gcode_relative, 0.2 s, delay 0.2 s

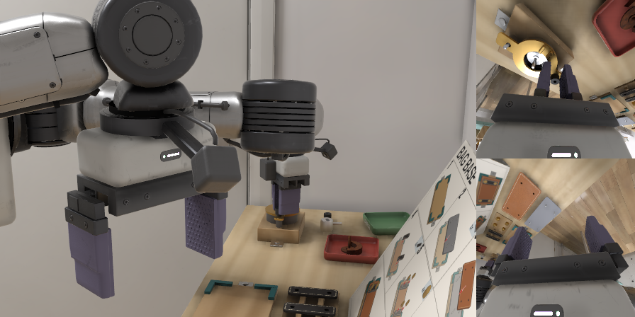R 582 39 268, 0 0 -100, 0 -100 0, 94. L 172 639 69, 0 0 -100, 92 -40 0, 19. Base. Camera 979 -241 473, -71 66 -25, 68 73 0

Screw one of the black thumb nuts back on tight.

T2 G91 G1 X1.5 Y-1.4 Z-0.1 A0.0 B0.0 C0.0 S18.4
